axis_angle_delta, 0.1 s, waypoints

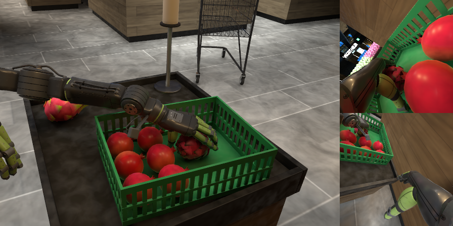R 466 30 186, 0 0 -100, 100 0 0, 96, tips 15 -12 123, 21 106 124, 4 106 125, -13 107 122, -28 104 102. L 795 385 37, 35 25 -90, -94 3 -35, 96, tips 14 21 118, 21 -115 120, 4 -111 124, -13 -110 120, -27 -107 100. Camera 908 -287 563, -23 82 -52, 95 29 4

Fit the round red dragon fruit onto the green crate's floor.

right position: 0.0 0.0 0.1
left position: 0.0 0.3 -0.3; rotation: 0.11 0.30 0.95 0.2; thumb: 0.2 0.5 -0.3; index: 0.0 0.4 0.1; middle: 0.0 0.0 0.0; ring: 0.0 -0.1 0.0; little: 0.0 -0.2 -0.2
